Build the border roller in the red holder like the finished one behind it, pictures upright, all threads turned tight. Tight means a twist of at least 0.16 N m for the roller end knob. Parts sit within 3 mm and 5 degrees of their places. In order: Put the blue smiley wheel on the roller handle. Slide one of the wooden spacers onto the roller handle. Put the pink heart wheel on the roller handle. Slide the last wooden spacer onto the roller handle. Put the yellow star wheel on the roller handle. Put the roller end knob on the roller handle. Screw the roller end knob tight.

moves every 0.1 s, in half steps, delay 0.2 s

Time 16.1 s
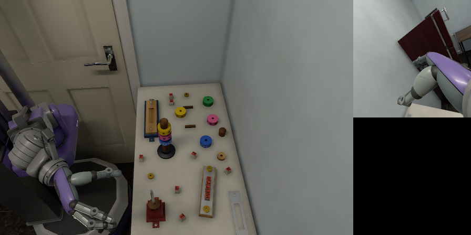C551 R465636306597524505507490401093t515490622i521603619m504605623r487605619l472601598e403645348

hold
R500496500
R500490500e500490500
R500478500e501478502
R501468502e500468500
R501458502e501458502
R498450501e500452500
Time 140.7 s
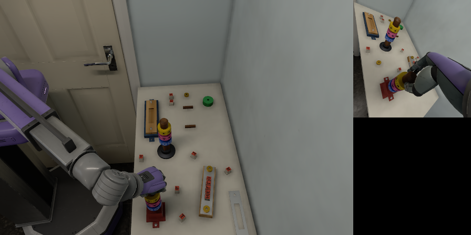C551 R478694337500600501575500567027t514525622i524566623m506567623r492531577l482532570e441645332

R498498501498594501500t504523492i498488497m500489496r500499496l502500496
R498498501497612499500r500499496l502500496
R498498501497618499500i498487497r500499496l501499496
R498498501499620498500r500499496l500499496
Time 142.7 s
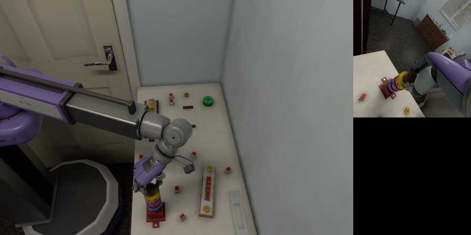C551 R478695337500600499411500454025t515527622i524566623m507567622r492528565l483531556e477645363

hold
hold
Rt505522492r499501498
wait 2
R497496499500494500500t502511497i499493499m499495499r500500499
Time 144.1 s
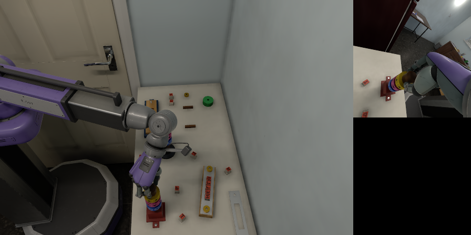C551 R478694337499600501475500403032t516523622i524570623m507570623r492528565l483531556e458645373

R497498499501380497500r499502509l500501510
R497498499501378497500r499502508l499501510
R497498499501378497500t500501500i500499500r500501503l500500505
R499498498501380497500r500501503l500500504
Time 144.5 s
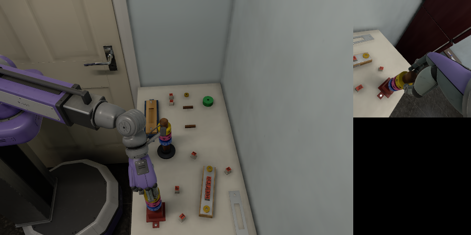C551 R478695337499600501547501412040t515520622i524575623m507574623r492530573l483531564e438645369

R499498498501380497500l500501502
R499496498502378496500l500501502
R499496498502376496500l500501502
R502496499502376496500
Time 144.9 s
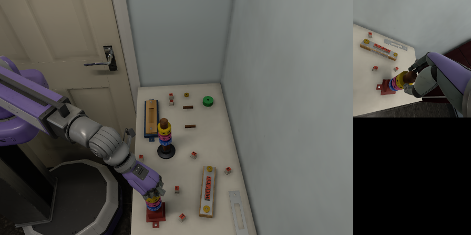C551 R478695337498600500599502484038t515521622i524574623m507574623r491531578l482532569e430645353

R502498499503382498500
R500498500503400498500
R499498498503426501500
R499498498503460501500
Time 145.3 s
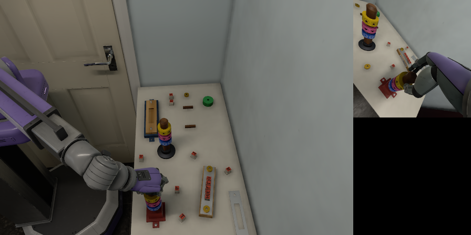C551 R478694337500600499585501553038t515521622i524574623m507574623r491531578l482532570e438645334

R500498500503484501500
hold
hold
hold
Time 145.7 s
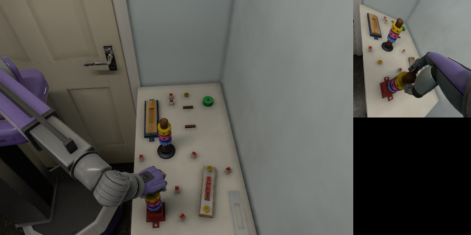C551 R478694337500600500568500573038t515521622i524574623m507574623r491531578l482532570e442645330

hold
R498500501
hold
R500500500
R500500500
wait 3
R498498501500504500500t500504500i500493500m499496500
R498498501500506500500t500508500i500491500m499493500
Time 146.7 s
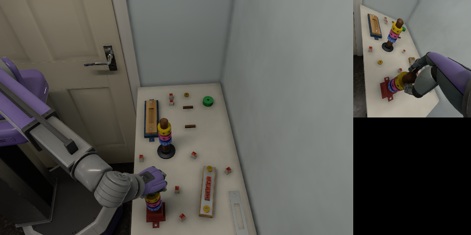C551 R478695337500600501569500573038t515521622i524574623m507574623r491531578l482532570e443645330

R498498501500508500500t500510500i500491500m500490500
R500500500500508500500t500505500i500494499m500495500
R500500500500508500500t501503499m500499500
R498500501500514500500t502511496i499493499m500497498r500500498l500500499
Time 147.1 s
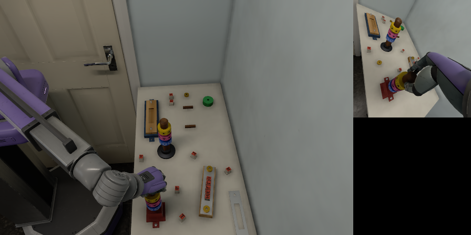C551 R478694337500600501572500569027t514525623i524566623m506568624r491531578l482532570e442645331

R498500501498538501500t502520493i498489498m500492497r500499496l501499496
R498500501498566501500t503524492i498487497m500490496
R498498501499594498500i498486497r500499496l502500496
R498498501499610498500m499490496r500499496l502500496
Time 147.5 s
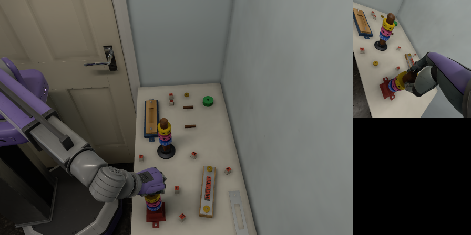C551 R478695337499600500590501543025t513526622i525565623m507567623r492530575l483531566e437645336

R498498501499618498500t505523492i497488497r500499496l501500496
R500500500497620499500t506523492r500499496l501499496
R501500502497620499500r500499496l500499496
R499498503497620499500i498487497r500499496l500500496
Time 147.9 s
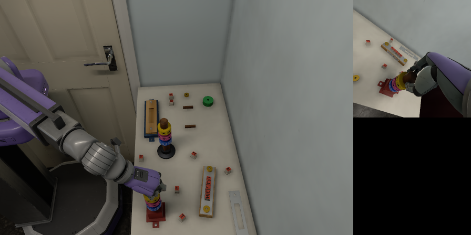C551 R478695337499600501593501464025t514527622i524565623m506567622r492529571l484531561e430645354

R500498500497620499500r500499496
R500498500497622499500r500500496l500500498
R500498500498622501500
R500498500498622501500r500500497
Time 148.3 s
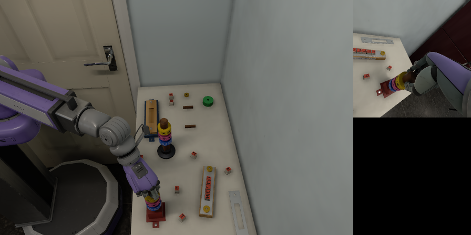C551 R478695337501600501538501407025t514527622i525565623m506567622r492528567l483531557e439645370

R500498500498622501500
R500498500499622503500
R500498500499622503500
R500498500501618504500
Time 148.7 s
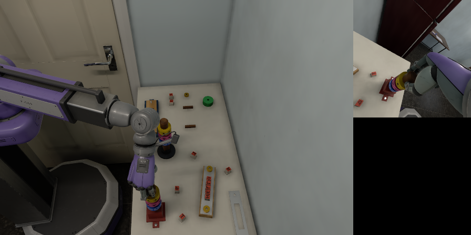C551 R478695337502600500466501406025t514527622i525565623m506567622r492528565l483531557e459645373

R498498501501598504500
R498498501502572503500
R498498501501542502500
hold
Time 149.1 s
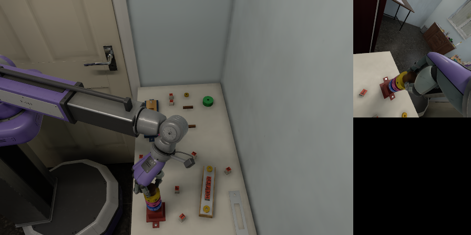C551 R478695337500600500415500448025t514527622i525565623m506567622r492528565l483531557e476645364

hold
hold
R498498501500494500500t503512497i498493499m500496499
R500498500500484500500t499500500i500501500m500501500r500499500
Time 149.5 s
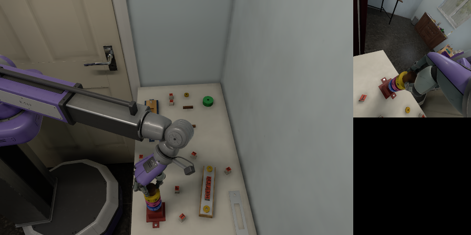C551 R478695337500600500411500454025t514527622i525565623m506567622r492528565l483531557e478645362

R500498500500458500500t500499500r500500499
R498498501500432500500m500501500r500501500
R498498501500408500500t500500499i500501500m500501500r500501500
R497496499500390500500t500499500m500501500
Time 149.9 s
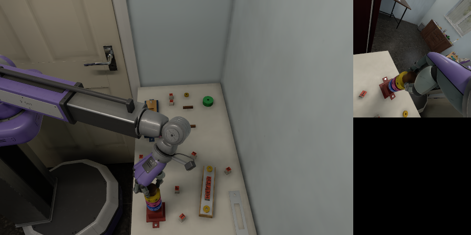C551 R478695337500600500432500427029t515525622i525567623m506568623r492528566l483531557e473645367

R497496499499382498500t500495500i500507500m500505500
R498498501499380498500t500495500i499509499m500506500r500500504l500500502
R498498501499380498500t500497500i499506499r500499506l499500508
R498498501501380497500i499501499m501502500r499502508l499500506
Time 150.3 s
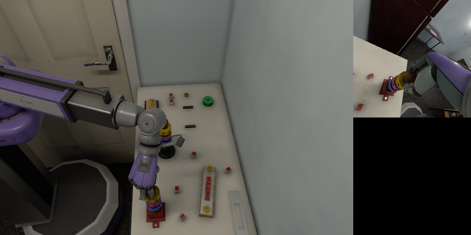C551 R479695337499600501505501400039t515520622i524574624m506574623r492528568l483531558e453645374

R497496499501380497500t500501500m501500500r499502507l500501509
R497496499501380497500r499503506l500502507
R497496499501380497500l500502506
R497498499501382497500l500501502
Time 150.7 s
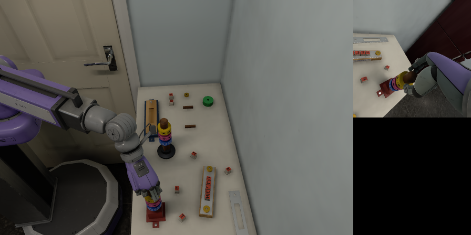C551 R478695338498600501570502428039t515521622i524574623m507575623r491530576l483531567e435645366

R499496498501380497500l500501502
R501496497502380496500l500500502
R501496497502380496500
R499498498503384498500
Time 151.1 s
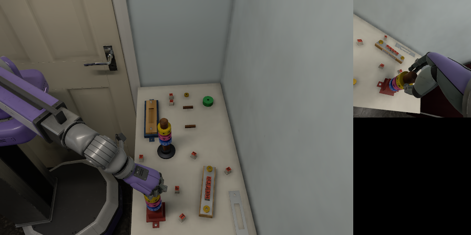C551 R478694337499600499600502501039t515521622i524574623m507575623r491532579l482532570e431645349

R499498498503402498500
R500496500504426499500
R500496500503460501500
R498498501501484502500
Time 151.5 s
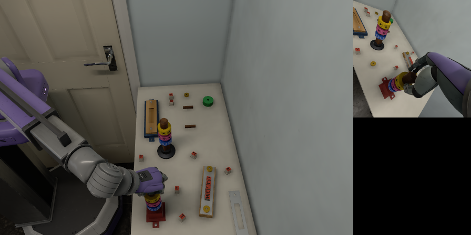C551 R478694337500600499577500563039t515521622i524574623m507575623r491532579l482532570e439645333

hold
hold
hold
R500498500500504500500t500504500i500497500m500497500
R500498500500506500500t500505500i500496500m500495500
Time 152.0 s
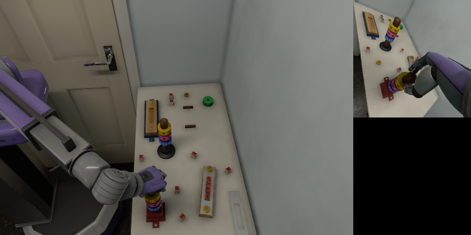C551 R478694337500600500573500569038t515521622i524574623m507574623r491532579l482532570e441645332

R500498500500508500500t500505500i500496500
R498500501500508500500t500505500i500496500m500495500
R498500501500508500500t500500499i500496500m500495500
R498498501500514500500t500499500i500496500m499500500
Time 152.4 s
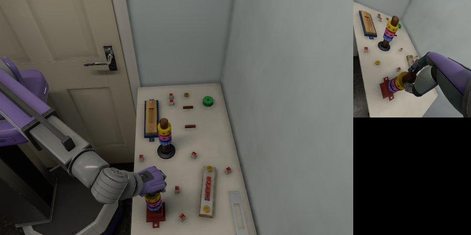C551 R478694337500600500576500565029t515526622i524569623m507569623r491532579l482532570e440645332

R500498500500536500500i500495500m500501500
R500500500500566500500t501502500i500499500m500499500
R498500501500596500500t502517495i499493498m500490497r500499497l501500499
R498498501499616498500t504532487i498486496m499483494r501499496l501499497
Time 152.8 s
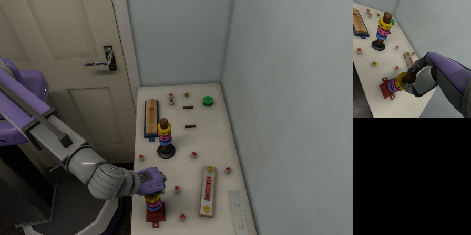C551 R478694337499600501593501537028t515524622i524566623m506568623r491532579l482532570e436645337

R499498503497626499500t506542478i497478493m499477490l502499496
R499496503497624499500m499477489r500499496l502499496
R500496500496602498500i496478493m498476489r500499496l502499496
R500496500496578498500t507541478i495479493r500499496l501499496
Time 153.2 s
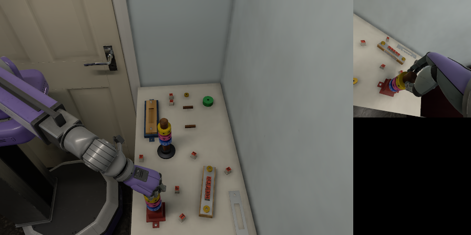C551 R478695337499600501590501457024t514527622i526564623m509567623r492530575l484531565e430645357

R500496500497562499500r500499496l501499496
R500496500498556501500r500499496
R500496500500554500500r500499496l500500498
R498496501500556500500r500499496
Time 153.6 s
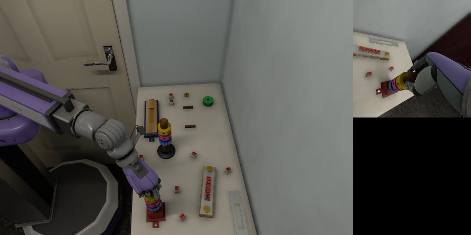C551 R478694337500600500564500423023t514528621i523564623m502566623r492529570l484529561e434645367

R497496499498556501500
R497496499498554501500m503476488r500499496l500501499
R497496499500540500500
R497496499500526500500
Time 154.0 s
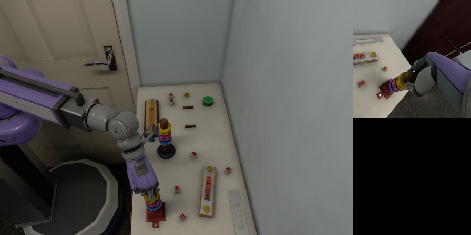C551 R479694337500600500532500405022t511528621i524564623m502567623r492528567l483530559e442645372

R496496501500516500500m503475488r500500497l500501499
R497498499500500500500
hold
hold
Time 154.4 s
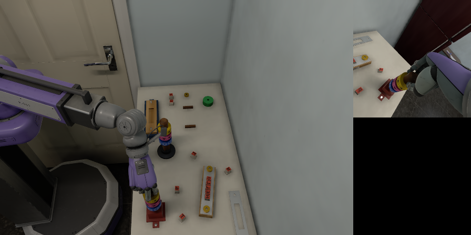C551 R479694337501600500526499403021t510529621i524563623m498566623r492528565l483531557e444645373

Rt512540478i496479492m507476487r500501498
hold
hold
R497498499500504500500
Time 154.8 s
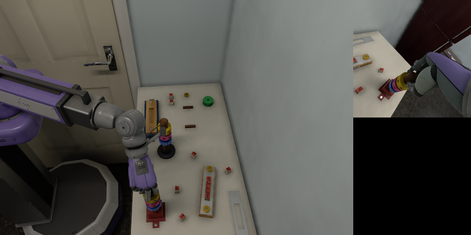C551 R479694337501600500527499404022t510528621i523564623m500566623r492528564l483531557e444645372

R496496501501512502500
R496496501501512502500
R497496499501508502500
hold
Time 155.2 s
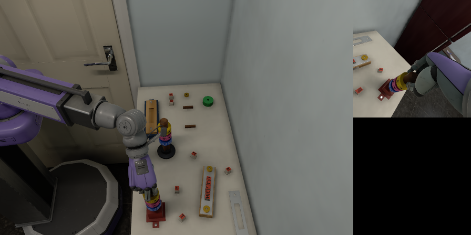C551 R479694337501600500522500402022t510528621i523564623m500566623r492529564l483531557e445645373

hold
Rt509530487i498484495m505480490
Rt503509498i499495499m502495498r500500499
Rt500499500i499500500m499500500r500500501
R498496501i499501500m497500500r499500500
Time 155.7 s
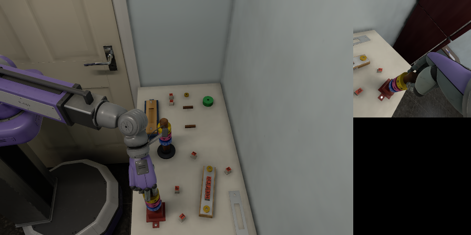C551 R478694337500600500521500402023t511528621i524564623m503567623r492529564l483531557e445645373

Rm499500500r500500499
Rt500500499i499500499m499501499r500500499
Rt500498499i499502499m499503499
Rt502493500i499507500m501507500r500500503l500500502
